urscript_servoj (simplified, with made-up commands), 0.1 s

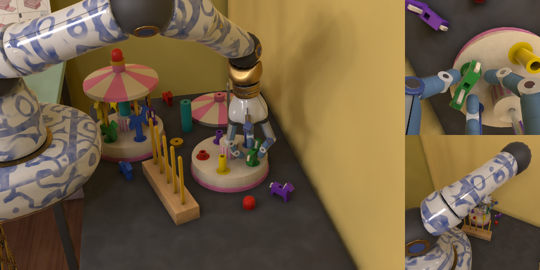R joints 30 64 53 96 -66 53 -86, 567 43 75, 6 -4 -100, -72 69 -7, 35, tips 0 -26 147, 22 13 146, -22 13 146. Torso joints 571. Base. Camera 313 -905 759, 12 83 -55, 98 -18 -4
servoj([0.5152, 1.1098, 0.9191, 1.6730, -1.1587, 0.9332, -1.4954])
rq_move(192)
set_thumb([0.000, -0.026, 0.147])
set_index([0.022, 0.013, 0.146])
set_middle([-0.022, 0.013, 0.146])
set_torso([0.571])
set_base([0.000, 0.000, 0.0000])

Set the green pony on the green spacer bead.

servoj([0.5264, 1.0794, 0.9402, 1.6790, -1.1304, 0.9542, -1.5106])
rq_move(185)
set_thumb([0.000, -0.029, 0.147])
set_index([0.025, 0.014, 0.146])
set_middle([-0.025, 0.015, 0.146])
